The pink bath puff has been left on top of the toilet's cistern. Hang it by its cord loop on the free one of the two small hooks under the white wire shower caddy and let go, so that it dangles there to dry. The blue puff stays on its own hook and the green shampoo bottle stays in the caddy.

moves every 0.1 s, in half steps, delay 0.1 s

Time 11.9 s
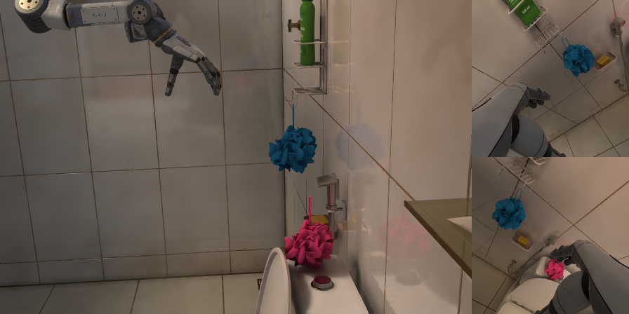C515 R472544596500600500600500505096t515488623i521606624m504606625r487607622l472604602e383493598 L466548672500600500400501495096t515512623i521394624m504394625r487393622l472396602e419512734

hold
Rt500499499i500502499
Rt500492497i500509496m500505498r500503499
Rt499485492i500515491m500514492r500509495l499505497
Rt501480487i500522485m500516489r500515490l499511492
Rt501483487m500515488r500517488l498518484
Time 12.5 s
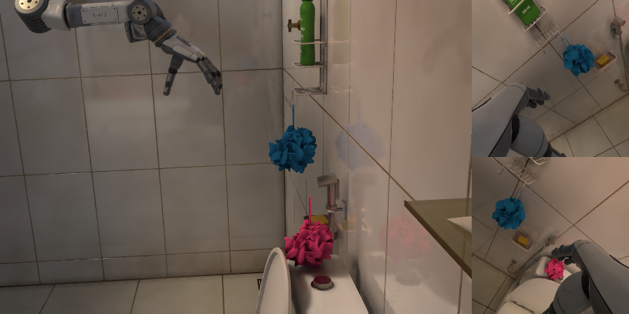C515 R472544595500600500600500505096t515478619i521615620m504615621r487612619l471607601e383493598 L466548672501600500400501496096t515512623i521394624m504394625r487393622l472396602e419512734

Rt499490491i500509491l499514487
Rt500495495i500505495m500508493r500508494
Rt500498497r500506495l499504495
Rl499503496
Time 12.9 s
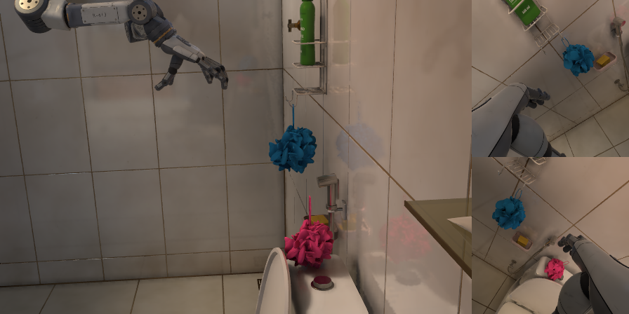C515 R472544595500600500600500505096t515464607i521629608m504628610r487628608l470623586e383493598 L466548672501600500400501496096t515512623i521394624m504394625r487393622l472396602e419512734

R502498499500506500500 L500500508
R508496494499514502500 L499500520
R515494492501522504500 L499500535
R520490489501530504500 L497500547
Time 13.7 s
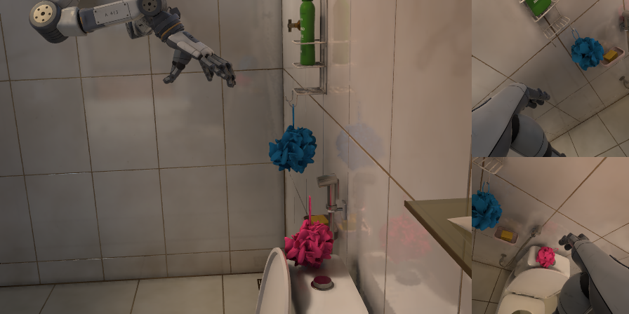C515 R479541592496600502596504472096t516464606i521630607m504630608r487631605l470624585e393502604 L465548686501600500400501496096t515512623i521394624m504394625r487393622l472396602e417508751

R528486483497536495500 L496502553
R529484483496534493500 L498500553
R532484482494532490500 L498500553
R532484480492534490500 L499500556
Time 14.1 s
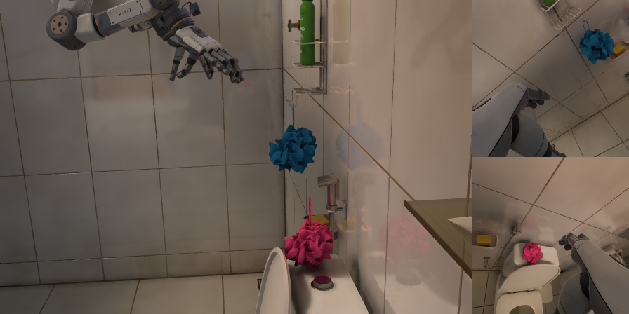C515 R485538588500600500585500447096t516464606i521630607m504630608r487631605l470624585e401507609 L464548698501600500400501496096t515512623i521394624m504394625r487393622l472396602e414502762

R532484480492532490500 L498500551
R534482480492530485500 L498502545
R535482478491528481500 L499502535e499472533
R535482478491526479500e526508519 L499500527
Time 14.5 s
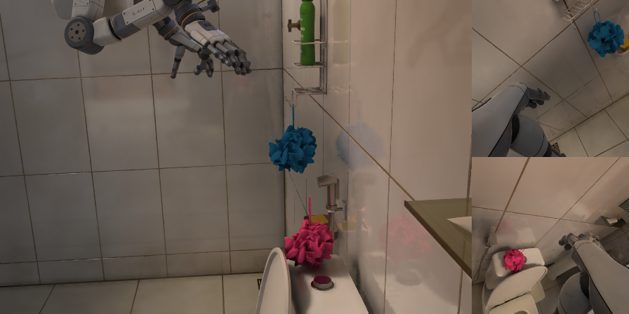C515 R493534583510599493569488429096t516464606i521630607m504630608r487631605l470624585e409510615 L464548709500600500400500496096t515512623i521394624m504394625r487393622l472396602e413495771

R537482479490526476500e521504508 L500498516
R535484477490526475500e521504508 L500500506
R535482478490524475500e522504510
R534482480490524476500e523502506
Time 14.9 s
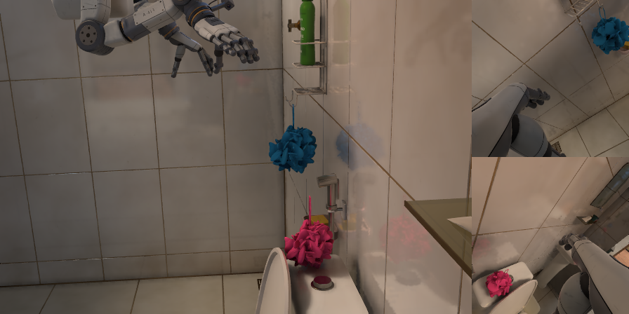C515 R502530578525595483550472418096t516464606i521630607m504630608r487631605l470624585e414511617 L464548712500600500400500496096t515512623i521394624m504394625r487393622l472396602e413493773

R535484478488522474500e518500497 L500500500
R533484478490516470500e507498489
R531484479491512466500e505500497
R530486481489510466500e508502510
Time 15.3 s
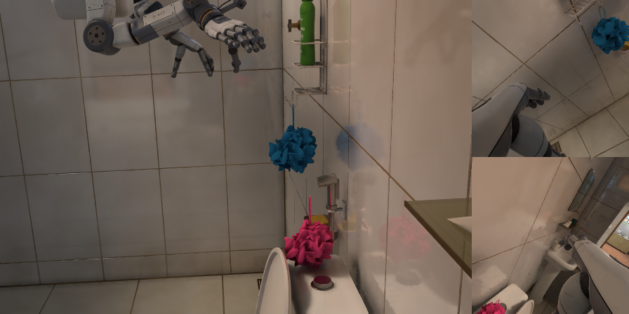C515 R510526573541586471531457415096t516464606i521630607m504630608r487631605l470624585e417511617 L464548711500600500400500496096t515512623i521394624m504394625r487393622l472396602e413493773

R530486481489510466500e511502511
R530486481491510466500e515500500
R528488483492510469500e517500498
R523490485491508473500e519500505
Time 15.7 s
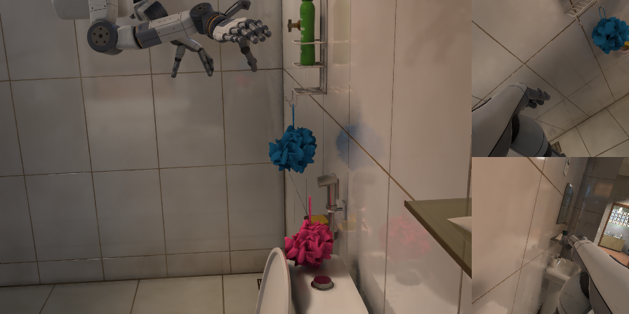C515 R518523568559571462512445417096t516464606i521630607m504630608r487631605l470624585e421511618 L464548712500600500400500496096t515512623i521394624m504394625r487393622l472396602e413493773

R518492488494506478500e517500505
R515492492495506482500e516498496
R510496494497504489500e510496492
hold
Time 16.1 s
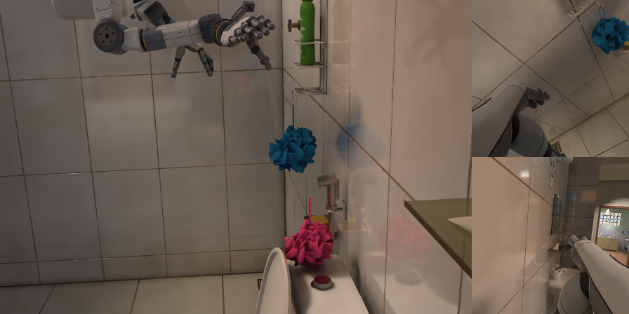C515 R522521566567559456499441419096t516464606i521630607m504630608r487631605l470624585e424511617 L464548712500600500400500496096t515512623i521394624m504394625r487393622l472396602e413493773

hold
hold
L500502500
R500506500e500508500 L500506500e500508500
R500514500e500516500 L500514500e500516500
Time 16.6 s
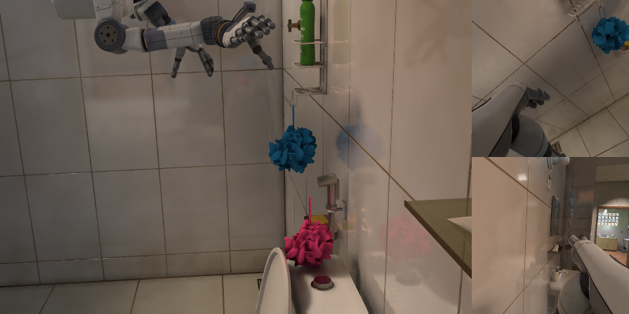C515 R522522566567559456498441419096t516464606i521630607m504630608r487631605l470624585e424511617 L464549712500600500400500496096t515512623i521394624m504394625r487393622l472396602e412494773

R500520500e500522500 L500520500e500522500
R500526500e500526500 L500526500e500526500
R500534500e500534500 L500532500e502534501
R500540500e500540500 L500538500e502540501
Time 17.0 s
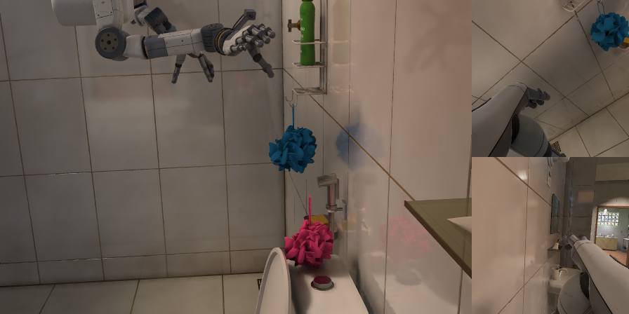C515 R522528566567559456498441419096t516464606i521630607m504630608r487631605l470624585e424517617 L464555711500600500400500496096t515512623i521394624m504394625r487393622l472396602e413500773

R500544500e500542500 L500544500e500542500
R500548500e500540500 L500550500e499542498
R500550500e499540502 L500550500e499542498
R500546500e499542502 L500546500e498542499
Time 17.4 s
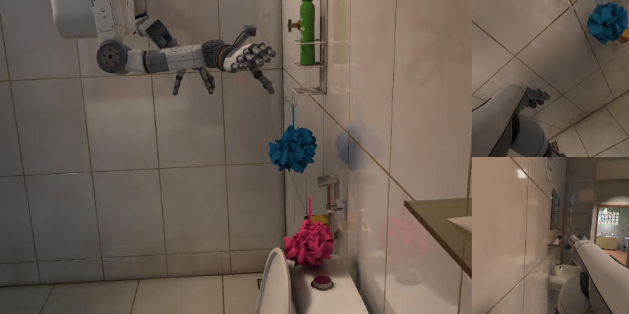C515 R522537566567559456499441419096t516464606i521630607m504630608r487631605l470624585e424524617 L464564711500600500400500496096t515512623i521394624m504394625r487393622l472396602e412507773

R500540500e500542500 L500540500e500542500
R500542500e500542500 L500542500e500542500
R500540500e500540500 L500538500e500540500
R500538500e500540500 L500538500e500540500
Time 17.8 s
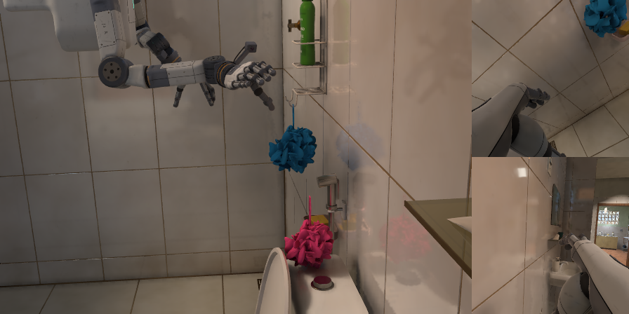C515 R522548566567559456498441419096t516464606i521630607m504630608r487631605l470624585e424536618 L464574711500600500400500496096t515512623i521394624m504394625r487393622l472396602e412518773

R500540500e500540500 L500542500e500540500
R500540500e500540500 L500542500e500540500
R500538500e500540500 L502536501e500540500
R500540500e500542500 L502540501e500540500
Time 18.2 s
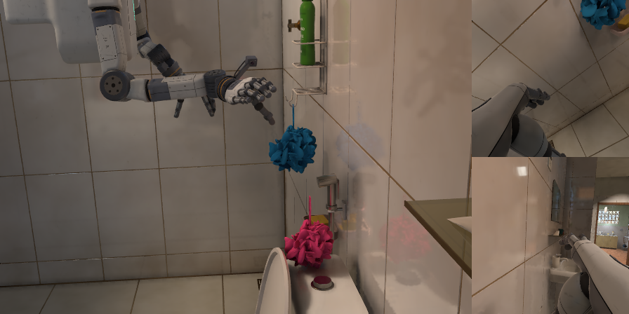C515 R522556566567559456499441419096t516464606i521630607m504630608r487631605l470624585e424545618 L464583711500600500400500496096t515512623i521394624m504394625r487393622l472396602e412527773

R500540500e500540500 L500540500e500540500
R500540500e500540500 L498540499e500540500
R500542500e500540500 L500542500e500540500
R500540500e500540500 L500540500e500540500
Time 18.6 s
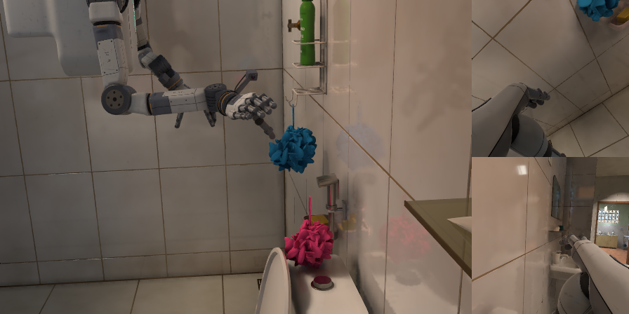C515 R522564566567559456498441419096t516464606i521630607m504630608r487631605l470624585e424551618 L464591711500600500400500496096t515512623i521394624m504394625r487393622l472396602e412534773

R500540500e500540500 L500538500e500540500
R500538500e500540500 L500538500e500540500
R500538500e500540500 L500540500e500540500
R500538500e500540500 L500538500e500540500
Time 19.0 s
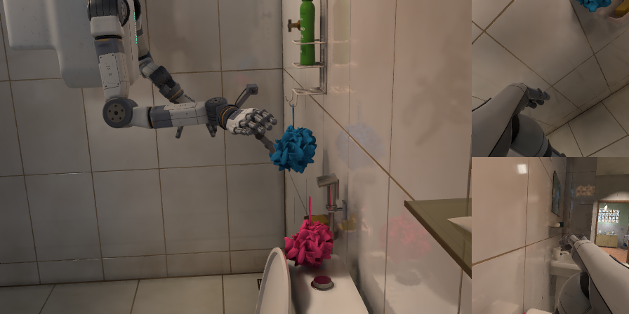C515 R522574566567559456499441419096t516464606i521630607m504630608r487631605l470624585e424563618 L464601711500600500400500496096t515512623i521394624m504394625r487393622l472396602e412545773

R500542500e500540500 L500540500e500540500
R500542500e500540500 L500540500e500540500
R500538500e500540500 L500538500e500540500
R500538500e500540500 L500540500e500540500
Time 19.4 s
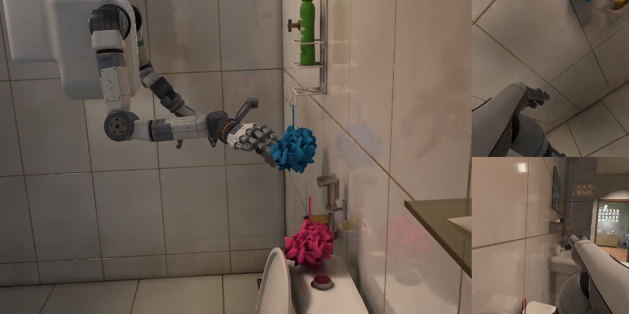C515 R522583566567559456499441419096t516464606i521630607m504630608r487631605l470624585e424571618 L464610711500600500400500496096t515512623i521394624m504394625r487393622l472396602e412554773

R500542500e500540500 L500544500e500540500
R500540500e500540500 L500540500e500538500
R500538500e500540500 L500536500e500538500
R500538500e500540500 L500538500e500540500
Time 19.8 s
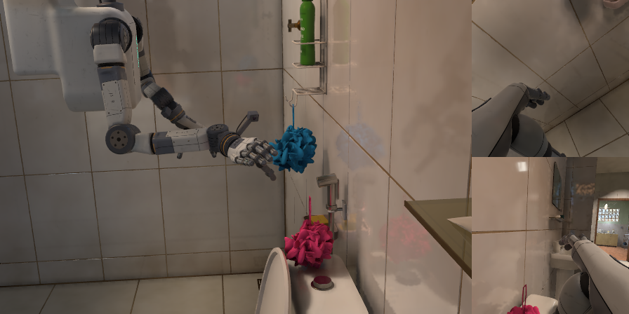C515 R522592566567559456498441419096t516464606i521630607m504630608r487631605l470624585e424580618 L464619711500600500400500496096t515512623i521394624m504394625r487393622l472396602e412563773

R500542500e500540500 L500542500e500540500
R500540500e500540500 L500540500e500540500
R500538500e500540500 L500538500e500540500
R500540500e500540500 L500540500e500540500
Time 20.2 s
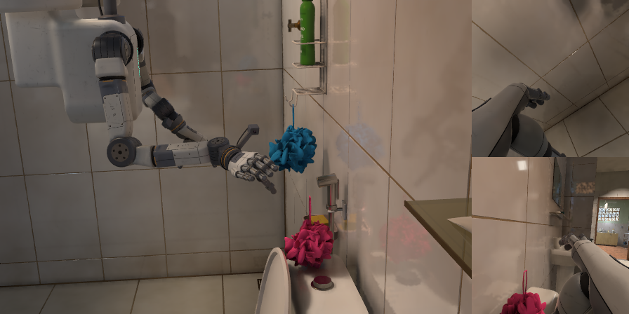C515 R522601566567559456499441419096t516464606i521630607m504630608r487631605l470624585e424589618 L464628711500600500400500496096t515512623i521394624m504394625r487393622l472396602e412572773

R500542500e500540500 L499542502e500540500
R500538500e500540500 L500538500e500540500
R500538500e500540500 L500538500e500540500
R500536500e501540498 L500536500e502540501
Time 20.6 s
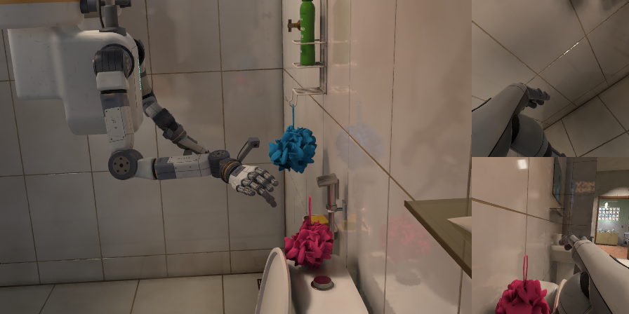C515 R522610566567559456499441419096t516464606i521630607m504630608r487631605l470624585e424598618 L464636711500600500400500496096t515512623i521394624m504394625r487393622l472396602e412581773

R500532500e501542498 L500532500e501540502
R500524500e501534498 L500526500e502534501
R500518500e500522500 L500518500e502522501
R500512500e500512500 L500512500e500512500
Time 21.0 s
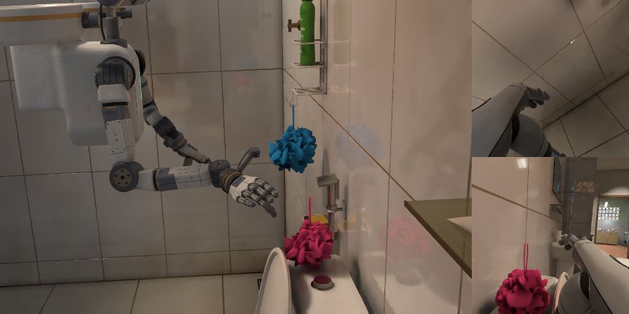C515 R522615566567559456498441419096t516464606i521630607m504630608r487631605l470624585e424605617 L464642712501600500400501496096t515512623i521394624m504394625r487393622l472396602e413588773

hold
hold
hold
hold
R517514490
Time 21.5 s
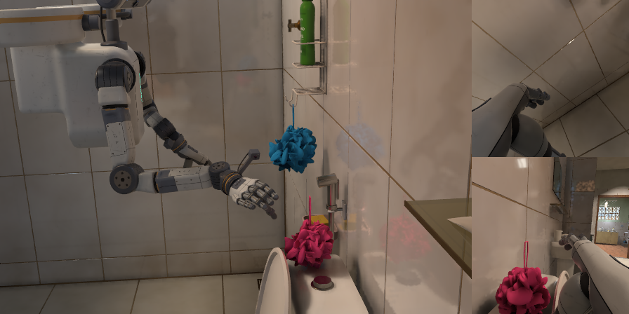C515 R522616566567559456498441419096t516464606i521630607m504630608r487631605l470624585e424606617 L464643712500600500400500496096t515512623i521394624m504394625r487393622l472396602e413588773

R537526479498500499500
R552534471
R557540468
R550538470
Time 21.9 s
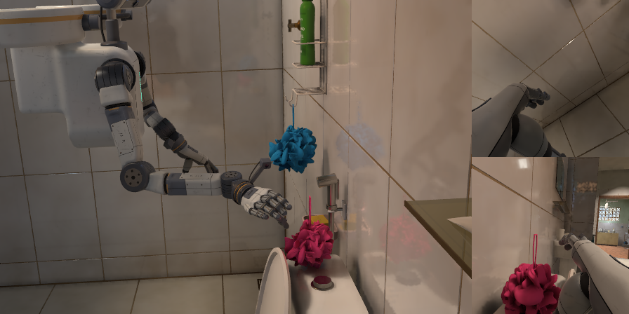C515 R532623560568559455498441420096t516464606i521630607m504630608r487631605l470624585e435603615 L464643712500600500400500496096t515512623i521394624m504394625r487393622l472396602e413588773

R540532474
R531526479
R521518485
R510510492500500500500
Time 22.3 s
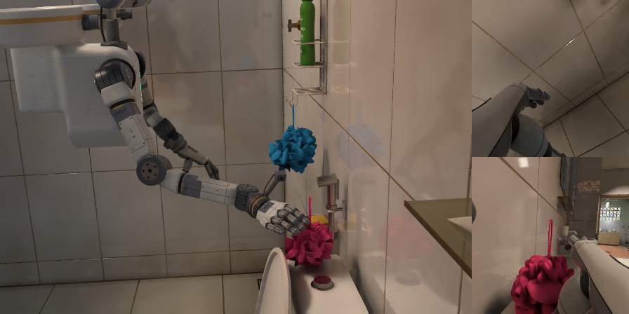C515 R539629555567559455498441419096t516464606i521630607m504630608r487631605l470624585e445599612 L464643712500600500400500496096t515512623i521394624m504394625r487393622l472396602e412588773

hold
hold
hold
Rt500504504i500494505m500494505r500493506l502494506
Rt500512510i500488510m500488510r500487510l502489511
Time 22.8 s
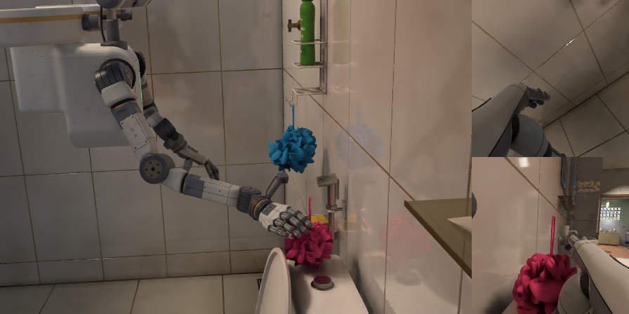C515 R540630555567559455498441420096t515464607i521629608m504629609r487630606l470623587e445598612 L464643712500600500400500496096t515512623i521394624m504394625r487393622l472396602e413588773

Ri500488510r500487510l502488511
Rt500510507i500488509m500489509r500487509l500488510
Rt500506504i500487509m500488508r500488508l500490507
Rt500504502i500487507m500488507r500487506
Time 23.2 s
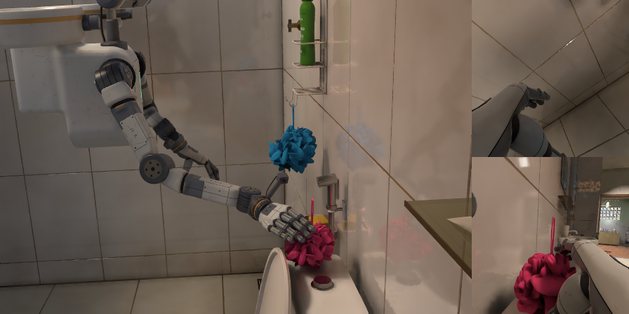C515 R540630555567559455498441420096t515477617i521614620m504615621r487613618l472605602e445598612 L464643712500600500400500496096t515512623i521394624m504394625r487393622l472396602e413588773

Rt500504502i500493504m500499500r500494503
Rt500505503i500499500r500494501
Rt500508505m500505497
Rt500508504
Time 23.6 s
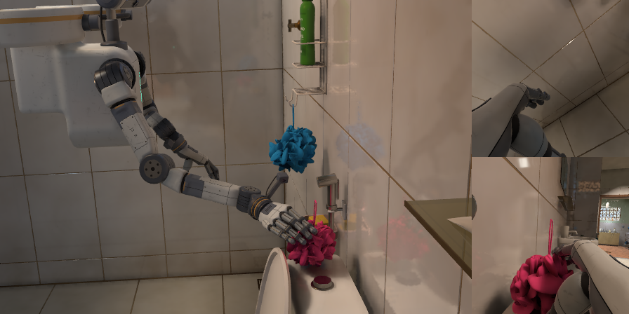C515 R540629555568558455498440420096t516481620i522610623m504614621r487605621l472602604e445598612 L464643712500600500400500496096t515512623i521394624m504394625r487393622l472396602e413588773

Rt499502499i499492503m500495502r500499500l500499500
Rt498507501i499490504m500493503
Rt498510502i499488504m500493503r500498501
Ri499491503r500497501
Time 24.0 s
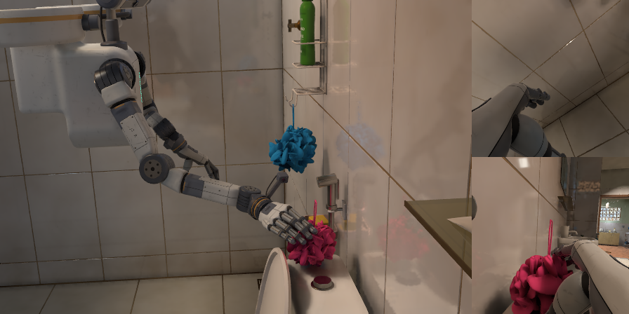C515 R540629555568558455498440420096t516483620i522607624m504609623r487605621l472601604e445598612 L464643712500600500400500496096t515512623i521394624m504394625r487393622l472396602e413588773

Rt499509502i499491503
Ri499490503r501498501
hold
R500504500
Re499494487
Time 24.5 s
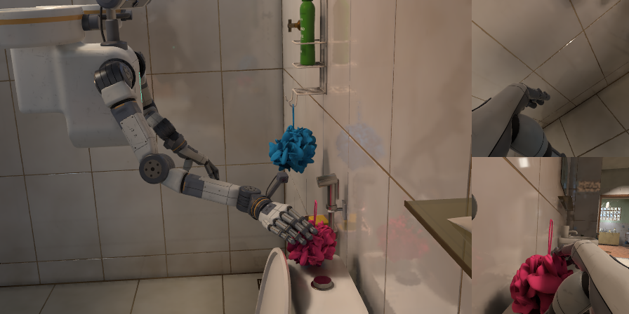C515 R540629555568559455498441420096t516484621i522608623m504609624r487606622l472601604e445598612 L464643712500600500400500496096t515512623i521394624m504394625r487393622l472396602e413588773

R502502501e499490475
Rt498506501m500496500e500488471
Re499488473
Re501486473
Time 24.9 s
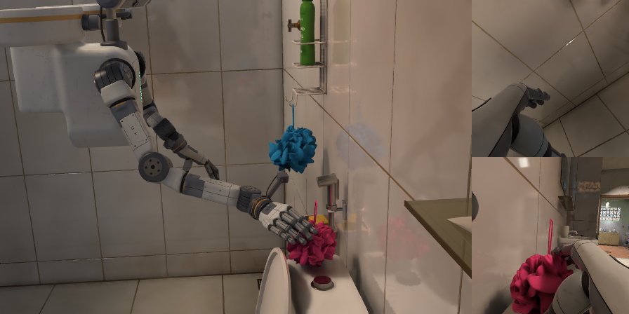C515 R540629555567559455498440420096t516484621i522608623m504610623r487606622l472601604e445596608 L464643712500600500400500496096t515512623i521394624m504394625r487393622l472396602e412588773

Re501486473
Re503484474
R501496502e502486476
R501480504e495492480
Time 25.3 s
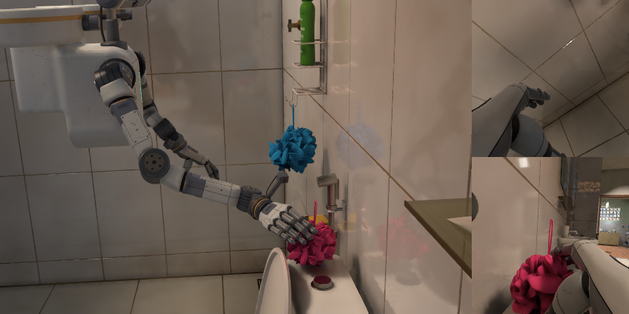C515 R540629555567559455498440420096t516484620i522608623m504609623r488606622l472601604e445593602 L464643712500600500400500496096t515512623i521394624m504394625r487393622l472396602e412588773

R501454511
R496428522
R486416536501498498500
R470420550499496498500
